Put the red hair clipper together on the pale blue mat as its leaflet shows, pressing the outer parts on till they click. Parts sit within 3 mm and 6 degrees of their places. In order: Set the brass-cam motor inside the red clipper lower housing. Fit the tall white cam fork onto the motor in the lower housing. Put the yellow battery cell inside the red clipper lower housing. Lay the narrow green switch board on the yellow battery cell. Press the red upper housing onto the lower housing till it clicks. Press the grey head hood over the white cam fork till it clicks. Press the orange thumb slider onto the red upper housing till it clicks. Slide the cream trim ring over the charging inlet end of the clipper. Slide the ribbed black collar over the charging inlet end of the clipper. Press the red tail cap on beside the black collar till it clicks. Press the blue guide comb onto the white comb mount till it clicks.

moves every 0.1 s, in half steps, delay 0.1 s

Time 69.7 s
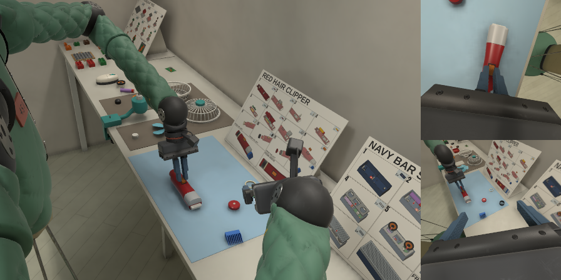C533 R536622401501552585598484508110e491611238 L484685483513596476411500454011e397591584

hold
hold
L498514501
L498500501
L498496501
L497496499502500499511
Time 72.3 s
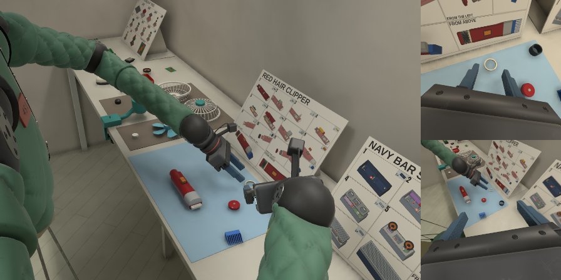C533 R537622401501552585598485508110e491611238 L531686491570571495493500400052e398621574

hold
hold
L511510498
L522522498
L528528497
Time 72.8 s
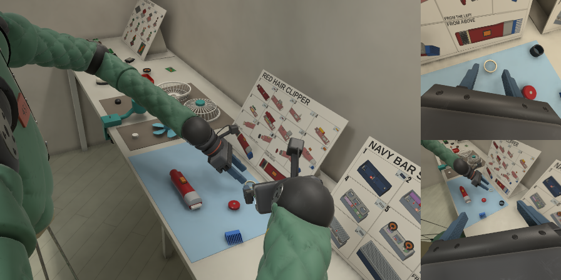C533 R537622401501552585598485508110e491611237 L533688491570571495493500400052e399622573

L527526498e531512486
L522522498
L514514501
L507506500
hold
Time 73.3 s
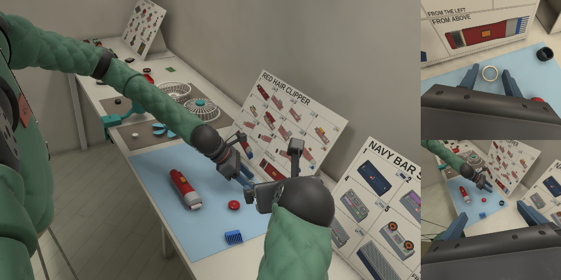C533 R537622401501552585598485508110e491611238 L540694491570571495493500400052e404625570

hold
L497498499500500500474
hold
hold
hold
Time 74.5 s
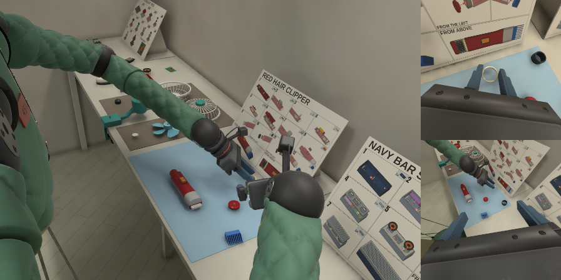C533 R533626407499556583598485512110e494619244 L539686491570572496495500400035e405622572

R446550580480490498467 L435456516494444541500e535486495
R444552581480490498500 L423480516490434548500e535500488
R444552581480490498500 L420492518485432549500e529504487
R445550578481490500500 L417500518478432548500e515508491
R443552579481490500500 L417500518472430547500
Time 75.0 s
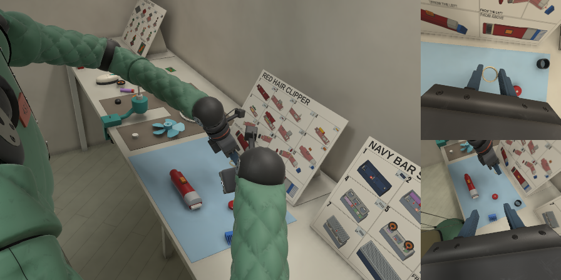C533 R520640427493569572597486522056e505639269 L524675494539591516540499408035e411618572

R443552579478490499500 L415500519466428544500
R446552580480490498500 L415498519463428539500
R447552579481490500500 L416500520457430533500
R445556578481490500500 L415500519453428526500
R447554574481490500500 L417498518451430520500e387502522
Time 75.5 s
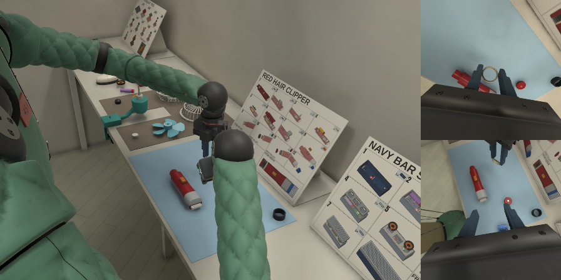C533 R506654447487580558594491533056e513653297 L504676499499600497586499449035e401621573

R448554576482490497500 L419498517448430515500e371492522
R449554573483492499500 L422498517449432508500e355484520
R450556572483492499500 L423500516449432501500e343474516
R453556569483492499500 L424506513449432493500e339456512
R455554565485492498500 L431516509452436490500e350450504
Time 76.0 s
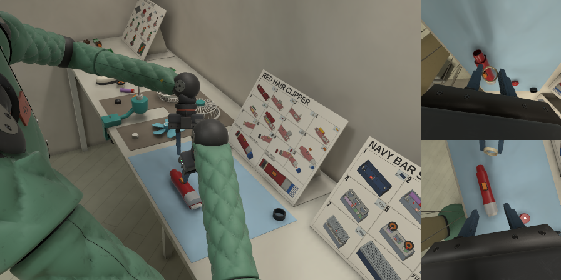C533 R493669467484589543591496542056e514662325 L483676504504588453600500509035e365617579

R462552553487494498500 L447540504462448488500
R474540539493496500500 L469558495478466490500
R487528522 L488564488490482495500
R495516510498500501500 L500556488496494498500
R497508502 L503540489
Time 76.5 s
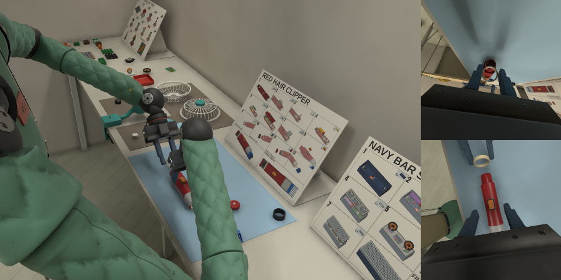C533 R485681480483593534589500546056e512665342 L472687505532571437589500546035e341611578

L501522495
L498508497
hold
hold
hold
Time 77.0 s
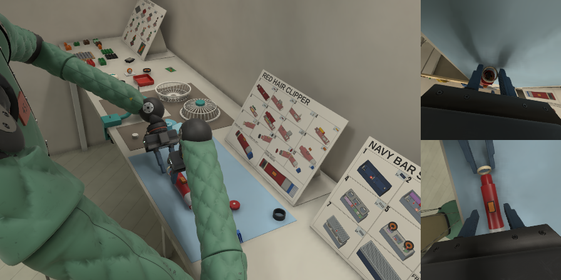C533 R484682481482593533589500546056e512666343 L472693504533570437589500546035e341614577

hold
hold
R498496497 L500496496
R500494496 L501496495
hold
hold
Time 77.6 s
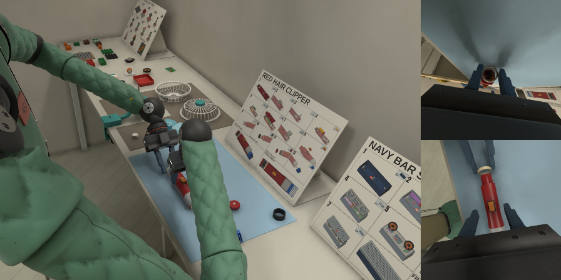C533 R484682480482593533589500546056e512666342 L473693503533571437589500546035e341615577

hold
R497514502
R495530508502500499500
R493542511
R495542510
R494534509
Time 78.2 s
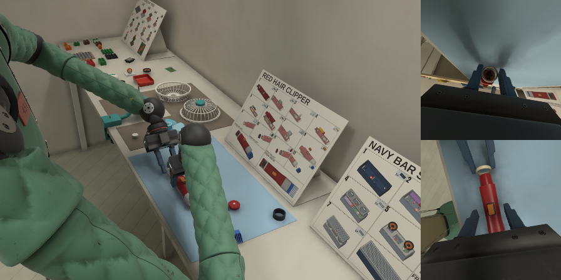C533 R484687482483593533589500546056e510667343 L473693503533571437589500546035e341615577

R496522505e487510510
R498510504
hold
hold
R498498497500500500470
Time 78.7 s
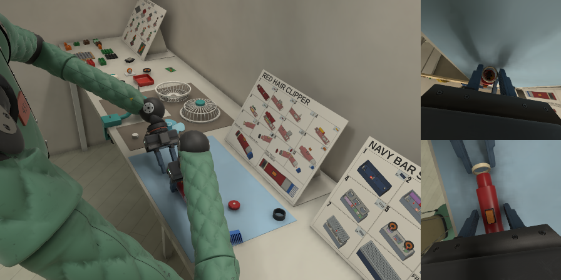C533 R483693484483593533589500546056e508669343 L473693503533571437589500546035e341615577

hold
hold
hold
hold
hold
L500498493
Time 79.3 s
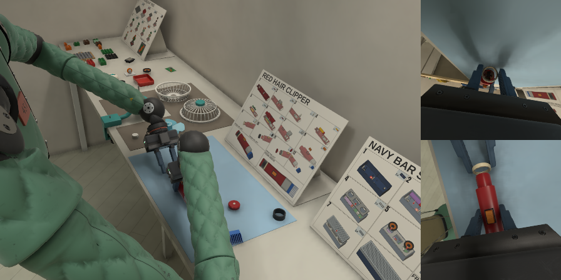C533 R483693484483593533589500546037e508669343 L473693503533571437589500546035e341615577

L501498490
L503498486
L503498486
L503498486
L504498488
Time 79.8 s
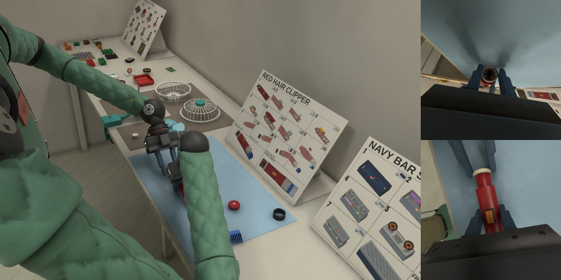C533 R483693484483593533589500546037e508669343 L474693501533570437589500546035e342616576

L504498488
L504498488
L505498485
L505498485
L505498485
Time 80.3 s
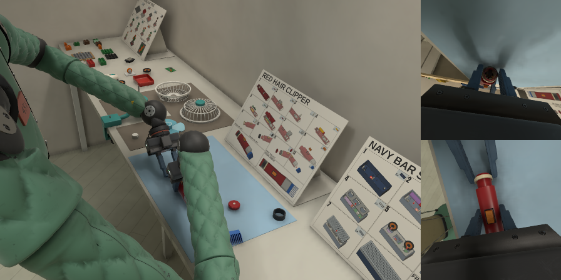C533 R483693484483593533589500546037e508669343 L475693498533570437589500546035e344618576

L505498485
L505498485
L504498488
L503498489500500500512
hold
